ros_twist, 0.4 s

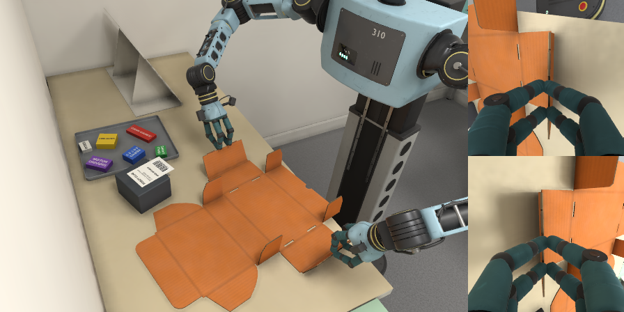R 383 -237 82, 0 53 -84, 0 84 53, 0, tips 18 -4 131, 19 7 131, -19 7 131, -19 -5 131. L 388 254 83, -1 -53 -85, 1 85 -53, 0, tips 18 3 131, 19 -8 131, -19 -5 130, -19 6 131. Base. Camera 966 541 858, -48 -59 -65, -79 61 3

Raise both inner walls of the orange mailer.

right_twist: {linear: {x: 0.000, y: 0.029, z: 0.003}, angular: {x: 0.31, y: -0.01, z: -0.01}}
right_gripper: {position: 0.000}
right_thumb: {thumb_x: 0.000, thumb_y: -0.002, thumb_z: -0.001}
right_index: {index_x: 0.000, index_y: 0.002, index_z: -0.001}
right_middle: {middle_x: 0.000, middle_y: 0.002, middle_z: -0.001}
right_ring: {ring_x: 0.000, ring_y: 0.000, ring_z: -0.003}
left_twist: {linear: {x: 0.000, y: -0.029, z: 0.005}, angular: {x: -0.33, y: 0.02, z: -0.01}}
left_gripper: {position: 0.000}
left_thumb: {thumb_x: 0.002, thumb_y: -0.007, thumb_z: -0.003}
left_index: {index_x: 0.000, index_y: 0.014, index_z: -0.008}
left_middle: {middle_x: 0.000, middle_y: 0.012, middle_z: -0.007}
left_ring: {ring_x: 0.000, ring_y: -0.015, ring_z: -0.009}
cmd_vel: {linear: {x: 0.000, y: 0.000}, angular: {z: 0.000}}
